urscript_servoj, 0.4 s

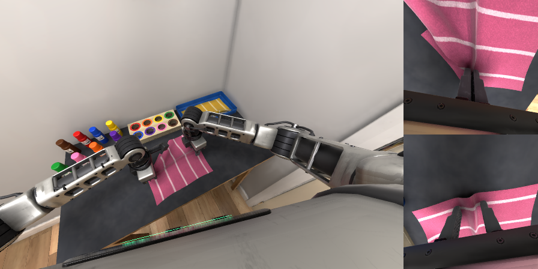R joints 42 17 -68 88 -135 91 -50, 402 -44 780, 1 0 -100, -93 -36 -1, 36. L joints 32 38 -66 112 44 -91 -12, 327 139 779, 0 0 -100, -97 -24 0, 2. Torso joints 451. Base. Head -12 55. Camera 111 -15 1313, 56 -12 -82, -21 -98 0
servoj([0.7417, 0.2963, -1.1942, 1.5385, -2.3599, 1.5930, -0.8664]) # right
rq_move(172) # right
servoj([0.5532, 0.6614, -1.1471, 1.9516, 0.7650, -1.5809, -0.2170]) # left
rq_move(249) # left
set_torso([0.451])
set_base([0.000, 0.000, 0.0000])
set_head([-0.2079, 0.9600])

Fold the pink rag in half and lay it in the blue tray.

servoj([0.7361, 0.2940, -1.2003, 1.5229, -2.3656, 1.5765, -0.8716]) # right
rq_move(243) # left
set_base([0.000, 0.000, -0.0002])
set_head([-0.2094, 0.9596])
